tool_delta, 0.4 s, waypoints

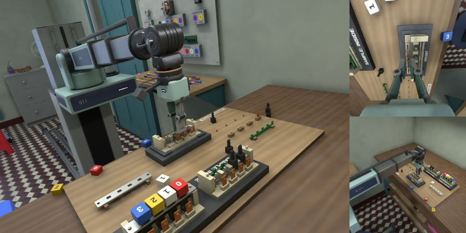R -30 263 561, 0 100 0, -63 0 78, 10. Base. Camera 352, -6 38 92, 99 15 0

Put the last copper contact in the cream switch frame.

R352468486500500500506 B500500500
